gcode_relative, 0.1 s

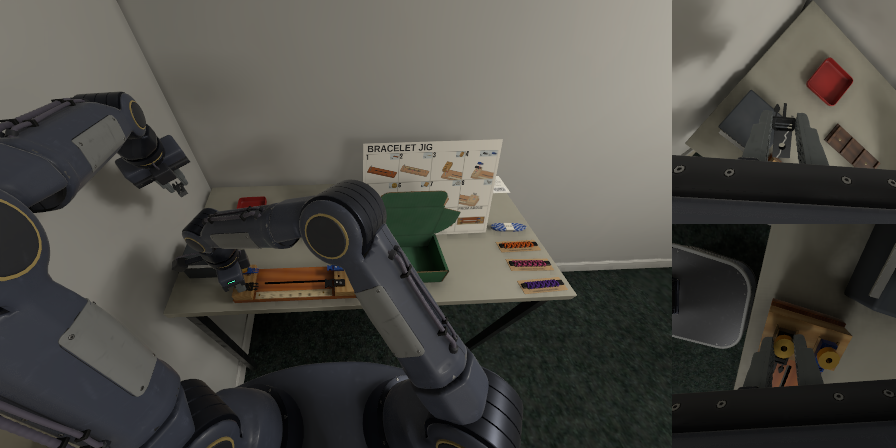R 376 233 70, 0 0 -100, 93 37 0, 19. L 532 351 285, 37 12 -92, 59 -80 14, 23. Base. Head -3 50. Camera 50 -2 689, 64 -4 -77, -5 -100 0

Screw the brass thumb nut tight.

T1 G91 G1 X0.0 Y0.0 Z0.0 A0.0 B0.0 C0.0 S32.4
T2 G91 G1 X0.0 Y0.0 Z0.0 A0.0 B0.0 C0.0 S0.0
